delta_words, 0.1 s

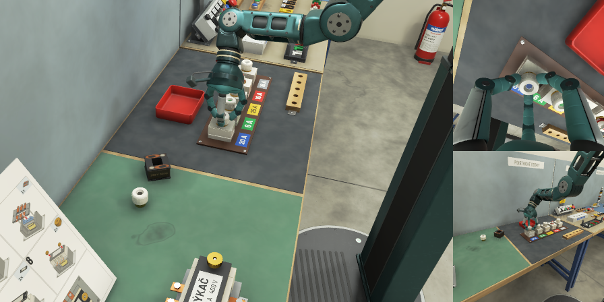R 44 680 995, 1 100 0, 17 0 99, 30, tips 0 -23 152, 21 12 152, -20 11 151. Base. Camera 749, 5 62 78, 100 -8 0

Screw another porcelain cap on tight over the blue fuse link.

R right 0 ccw 2 close 15t500512495i483490492m513492494 B500500500
